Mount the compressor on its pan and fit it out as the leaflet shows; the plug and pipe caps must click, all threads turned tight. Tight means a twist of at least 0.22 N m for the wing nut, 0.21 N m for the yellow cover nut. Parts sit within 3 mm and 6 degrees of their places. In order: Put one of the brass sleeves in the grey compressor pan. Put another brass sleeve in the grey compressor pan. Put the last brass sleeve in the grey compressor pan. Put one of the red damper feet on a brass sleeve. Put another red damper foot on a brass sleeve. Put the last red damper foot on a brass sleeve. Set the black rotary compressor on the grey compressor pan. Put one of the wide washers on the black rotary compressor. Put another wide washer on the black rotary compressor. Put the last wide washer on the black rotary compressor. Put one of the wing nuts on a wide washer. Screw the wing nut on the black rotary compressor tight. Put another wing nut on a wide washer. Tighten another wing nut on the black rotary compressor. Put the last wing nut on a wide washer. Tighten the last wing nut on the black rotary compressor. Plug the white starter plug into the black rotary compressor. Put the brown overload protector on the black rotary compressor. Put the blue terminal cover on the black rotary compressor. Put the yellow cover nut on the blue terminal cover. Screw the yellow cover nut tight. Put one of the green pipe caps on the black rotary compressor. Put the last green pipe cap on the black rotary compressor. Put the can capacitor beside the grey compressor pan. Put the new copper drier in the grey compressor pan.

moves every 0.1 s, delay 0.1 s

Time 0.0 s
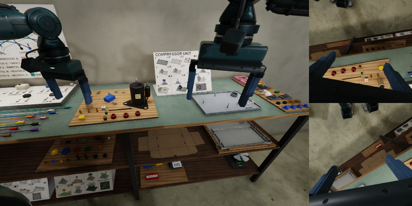C534 R537547315499600500403499525110e596504268 L434560338500600501403500525110e389509277 E515533

hold
R500498500 L500498500
R500492500e500492500 L500492500e500492500
R500484500e500483500 L500484500e500484500
R500477500e500478500 L500477500e500478500
R500473500e499477500 L500473500e501476500
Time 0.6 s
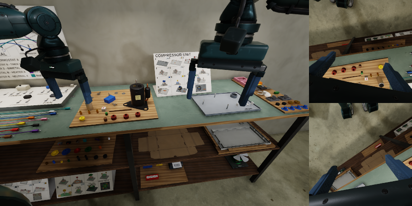C534 R537546315499600500403499526110e596504268 L434559338500600501403500525110e389509277 E515533

R500474500e499477500 L500473500e501476499
R500478500e500478500 L500477500e500478500
R500479500e500478500 L500479500e500479500
R500478500e500478500 L500479500e500478500
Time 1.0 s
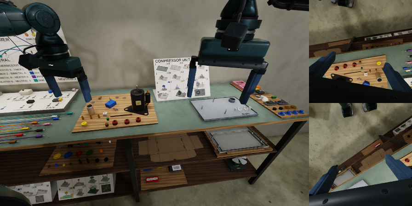C534 R537545315499600500403499525110e595502268 L434558338500600501403500525110e389508277 E515533

R500478500e500478500 L500479500e500478500
R500478500e500478500 L500478500e500478500
R500481500e501479500 L500481500e500479500
R500486500e502481501 L500486500e499481501
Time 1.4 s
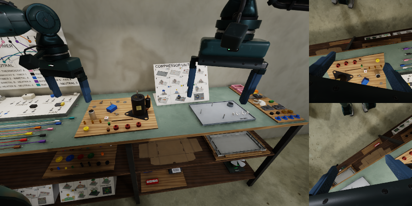C534 R537545315499600500403499526110e595502268 L434558338500600501403500525110e389507277 E515533

R500493500 L500493500
hold
hold
hold
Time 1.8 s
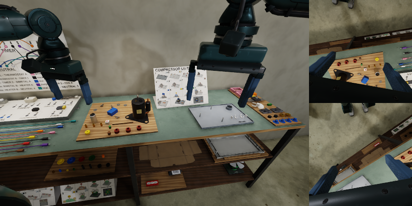C534 R537547315500600500403499526110e596504268 L434560337500600500403500525110e389509277 E515533

hold
hold
L499500501
L498501504502500500500
L496503508504500500500
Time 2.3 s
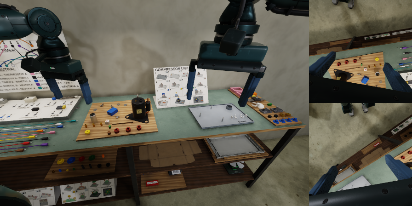C534 R537546315499600500403499526110e596504268 L434560338500600501403500525110e389509277 E515533

R500500500 L493505512506500499500e498501497
L490507517507501499500e497501496
L487508521509501499500e496503496
L484509525512502500500e494505495
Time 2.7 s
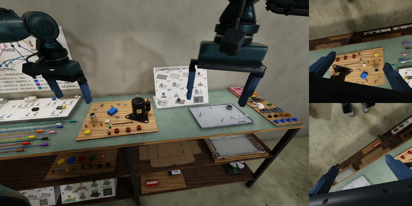C534 R537546315499600500403499525110e596504268 L431562342501600508403499526110e388510276 E515533

L481509528514503501500e493506494
L478510530515504502500e493506493
L474510532517505502500e493507492
L472510533518506503500e491509491
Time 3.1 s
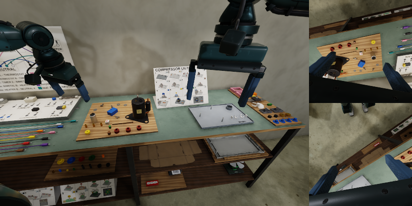C534 R537547315499600500403499526110e596504268 L421566356500596529405491529110e384513273 E515533

L470509534519507505500e491510492
L469509533520509507500e491510491
L469510532521512509500e491512491
L471509529521514511500e491513491
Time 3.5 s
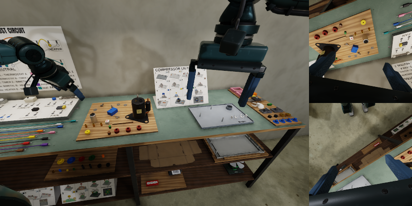C534 R537547315499600500403499525110e596504268 L408570369498584554410474536110e381517270 E515533

L474509526521516512500e491514491
L478510522521518514500e491515492
L483510518521521516500e492515492
L489510513521524518500e493515493
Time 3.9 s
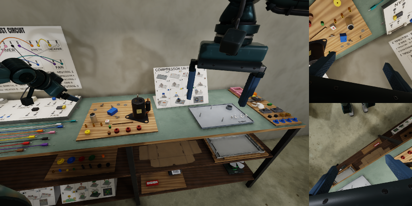C534 R537547315499600500403499525110e596504268 L397575380500564577428447544110e377524266 E515533

L494509508521526522500
L498507502520529526500
L501506497519531530500
L501505491517530532500
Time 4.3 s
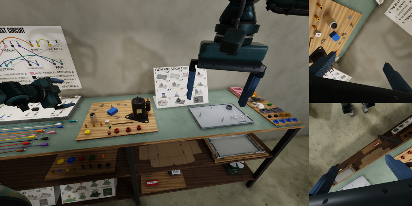C534 R537546315499600500403499526110e596504268 L395578382515542589471415545110e375528264 E515533

L500506486514529534500e497503493
L497507482511529535500e499497493
L494511478508528535500e499496492
L490516475505527534500e500494494
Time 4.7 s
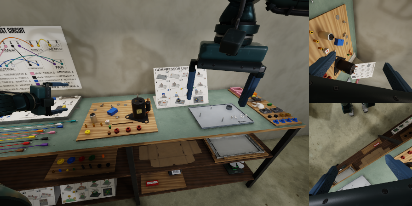C534 R537546315499600500403499526110e596504268 L394581376534539586534410528110e374528260 E515533

L485520472503527533500e500494493
L480524467500526533500e500494493
L476526464497525531500e500494491
L472526462494524529500e500495492
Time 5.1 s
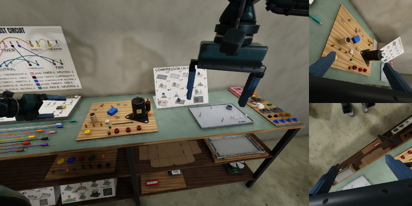C534 R537546315499600500403499526110e596504268 L388588365541553574574433507110e374526258 E515533

L469527459492523528500e500496492
L465526457490522526500e500496492
L463524455489521524500e500496492
L461520456488518522500e500496493
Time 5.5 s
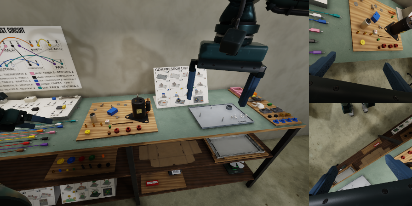C534 R537546315499600500403499526110e596504268 L374600345535579550594471480110e374523253 E515533

L461518456487516520500e500497493
L462514457486515518500e500498494
L464510459487513515500e500498494
L466507462487511514500e500498495
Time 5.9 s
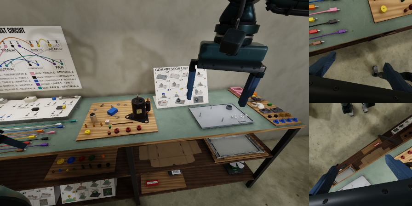C534 R537546315499600500403499526110e596504268 L358607326519594526592492462110e374522250 E515533

L469505466488509512500e500499495
L473503470489508510500e500499496
L477501474491506508500e500499497
L482500478492505507500e500499497
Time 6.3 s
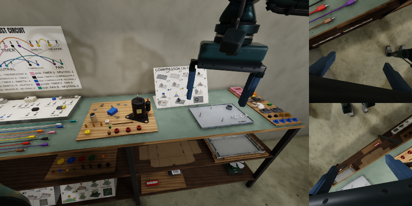C534 R537546315499600500403499526110e596504268 L347609313508599510588498452110e374522249 E515533

L487500484494504505500
L491500490496502503500
L495500494
hold
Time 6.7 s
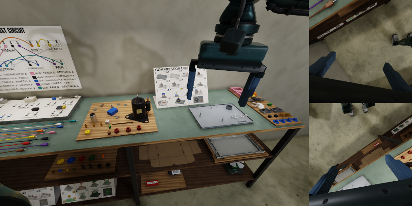C534 R537546315499600500403499526110e596504268 L341609306500600501585500447110e374522248 E515533

hold
hold
hold
R502501499500503500500
R504502498500507500500
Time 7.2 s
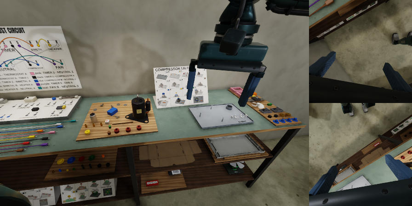C534 R538547314500600500404499527110e596504268 L340609305500600500585500447110e375521248 E515533

R507502497500511500500
R508502496500514500500
R510502495500516500500
R512503495500518500500
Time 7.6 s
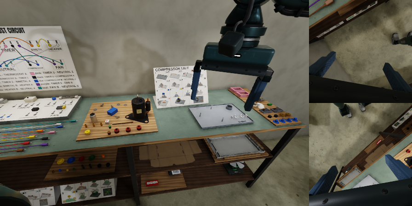C534 R541547313499600500411499545110e599504265 L340609305500600500585500447110e375521248 E515533

R513503495500519500500
R513504494500520500500e509496489
R513503494500520500500e508495488
R513503494500520500500
